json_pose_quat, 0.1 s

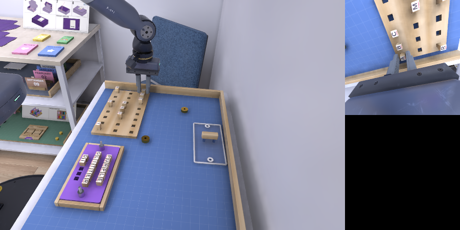R 542 261 47, -1 -1 -100, -100 -1 1, 21. Base. Camera 689 -509 518, -4 80 -60, 100 8 5
{"arm": {"position": [0.542, 0.261, 0.047], "rotation": [0.005, 0.709, -0.705, 0.000], "gripper": 0.021}, "base": [0.000, 0.000, 0.000]}

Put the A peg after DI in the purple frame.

{"arm": {"gripper": 0.000}}
